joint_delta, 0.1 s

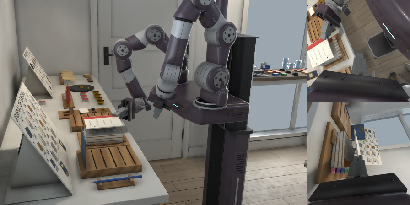R joints 14 41 63 104 -60 -102 64, 372 -72 952, 72 69 -5, 0 6 100, 3. L joints 8 -9 37 139 65 35 -19, 242 97 1006, 3 -52 -85, -77 54 -36, 0. Torso joints 748. Base. Camera 645 1284 1426, -30 -91 -28, -95 30 3

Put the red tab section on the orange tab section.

R500509502491500498500497 L500499501500501500499501 B500500500
